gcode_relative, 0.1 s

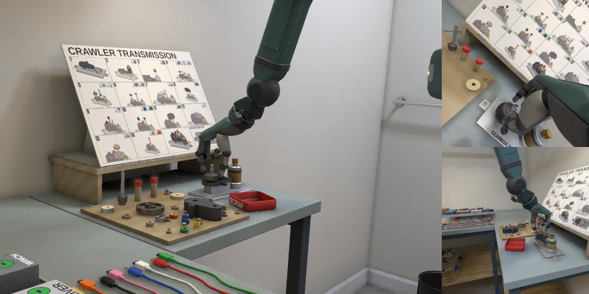R 631 -102 67, 5 3 -100, 97 -25 4, 24, tips 15 19 124, 16 74 125, 6 43 72. Base. Camera 125 1036 336, 39 -91 -17, -92 -40 5

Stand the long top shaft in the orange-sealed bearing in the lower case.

G91 G1 X0.1 Y0.0 Z7.1 A0.0 B0.0 C0.0 S24.3
